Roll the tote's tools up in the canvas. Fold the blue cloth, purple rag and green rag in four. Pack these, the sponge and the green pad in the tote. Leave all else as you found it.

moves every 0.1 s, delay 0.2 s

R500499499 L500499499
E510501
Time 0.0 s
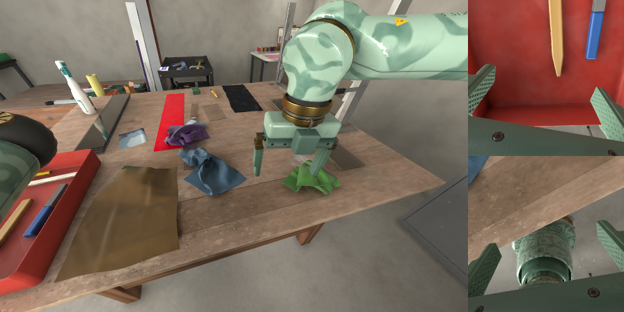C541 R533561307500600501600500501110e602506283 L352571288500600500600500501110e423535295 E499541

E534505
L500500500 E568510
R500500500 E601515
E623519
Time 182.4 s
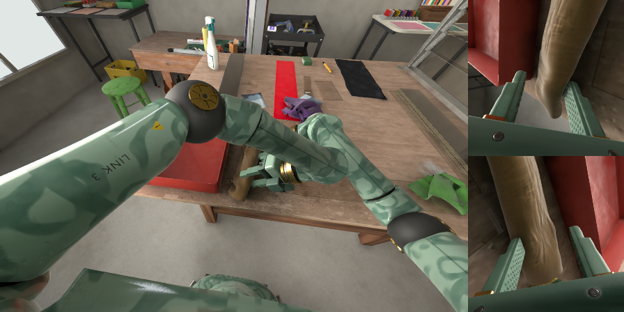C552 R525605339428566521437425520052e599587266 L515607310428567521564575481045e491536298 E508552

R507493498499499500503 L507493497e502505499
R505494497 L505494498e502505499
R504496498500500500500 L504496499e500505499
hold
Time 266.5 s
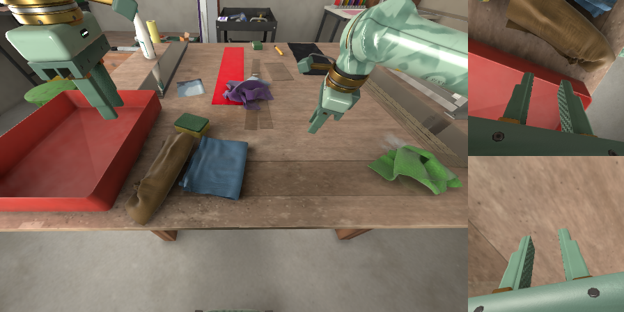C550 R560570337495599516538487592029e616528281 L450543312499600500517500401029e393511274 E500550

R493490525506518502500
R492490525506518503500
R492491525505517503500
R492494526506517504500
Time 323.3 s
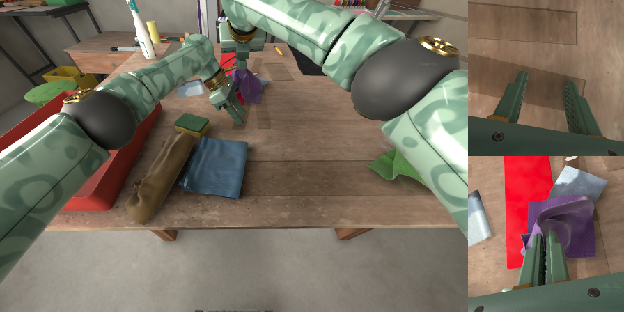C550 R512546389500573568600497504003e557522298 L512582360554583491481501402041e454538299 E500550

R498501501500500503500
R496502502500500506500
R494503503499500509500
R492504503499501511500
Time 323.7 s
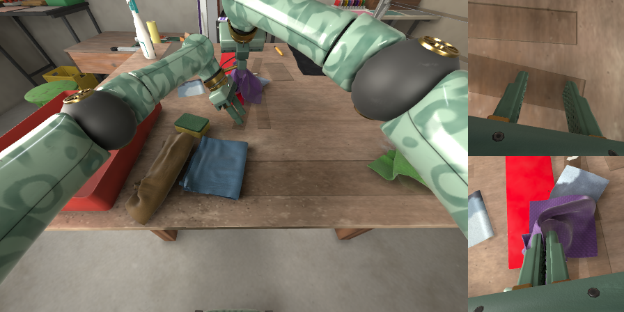C550 R511547390497573568600501504003e557523298 L512582360554583491481501402041e454538299 E500550

R491504503499501513500
R491505504499501514500
R491505504499500514500
R490505504500500513500
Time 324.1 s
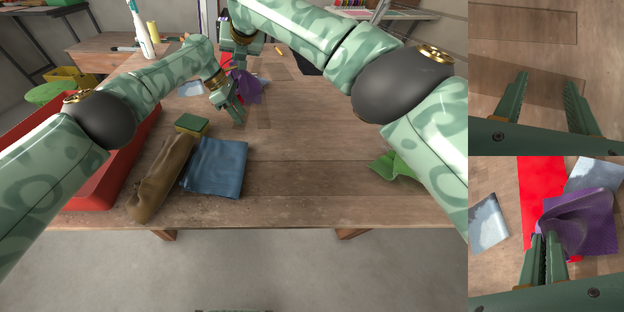C550 R508548391487573567599515503003e558524298 L512582360554583491481501402041e454538299 E500550

R490504504500500513500
R490504504499501514500
R490505504499501514500
R488505505500500513500
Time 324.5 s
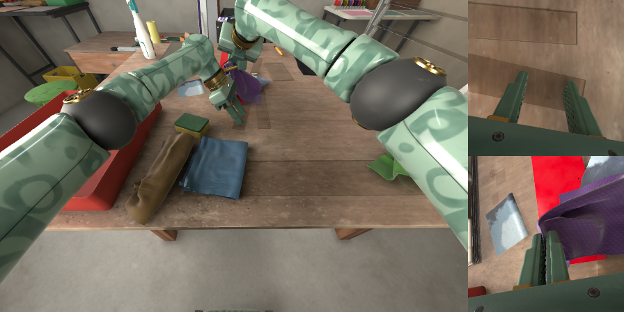C550 R504550392473569567594534502003e560528299 L512582360554583491481501402041e454538299 E500550

R488506505500500513500
R488505505500500513500
R489505505500501514500
R488504505500501513500
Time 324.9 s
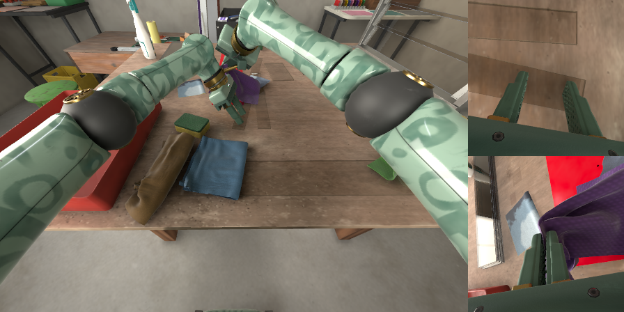C550 R499552394461564567586551501003e560532299 L512582360554583491481501402041e454538299 E500550

R490504504500500511500
R493503503500500508500
R497502502
hold
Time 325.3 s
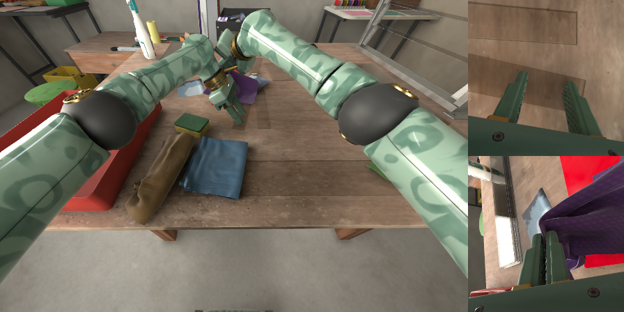C550 R494554396451556567576565500003e560536299 L512582360554583491481501402041e454538299 E500550

hold
hold
hold
hold
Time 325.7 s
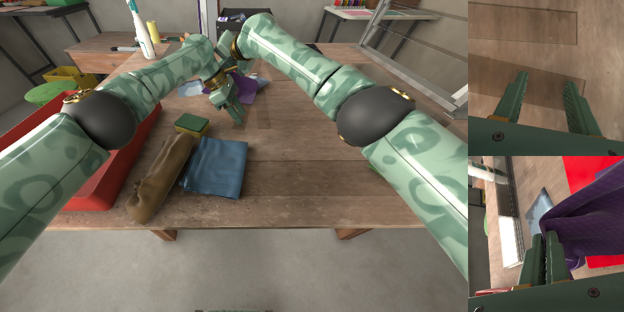C550 R494554396451555567575567500003e559537299 L512582360554583491481501402041e454538299 E500550

R500501501
hold
R500501501
hold
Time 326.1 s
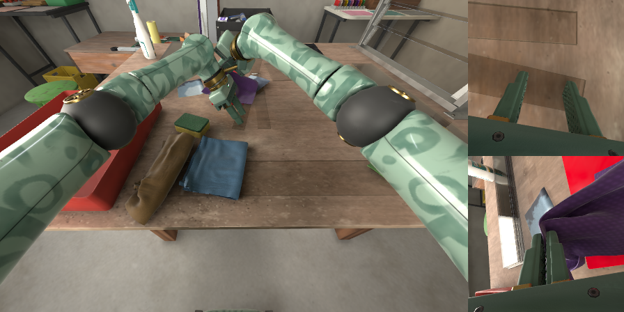C550 R494554396451555567575567500003e559537299 L512582360554583491481501402041e454538299 E500550

hold
hold
hold
hold
Re498505500
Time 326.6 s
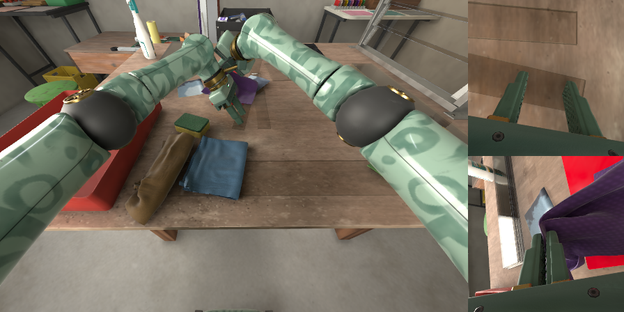C550 R494554396451555567575567500003e559537299 L512582360554583491481501402041e454538299 E500550

R500500500e494511499
R500500500e491515498
R500500501500500501500e490514498
R500500501e489513498
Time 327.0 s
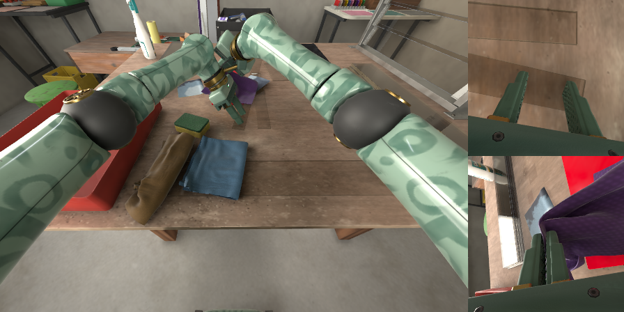C550 R494554396450555567575566500003e558539299 L512583360554583491481501402041e454538299 E500550

R500500501e487512497
Re486511497
R500500501e485510496
Re485508496
